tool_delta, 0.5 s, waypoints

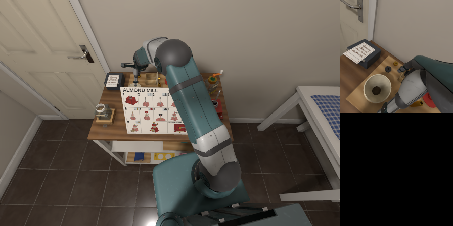R -209 669 664, -26 95 -18, -7 16 98, 72, tips 15 -12 123, 16 105 124, 6 44 74. Base. Head -12 58. Camera 1703, 0 85 52, 100 0 0

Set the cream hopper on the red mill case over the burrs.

R511523573502499496499t500500500i500500500m500500500 B500500500 E501500
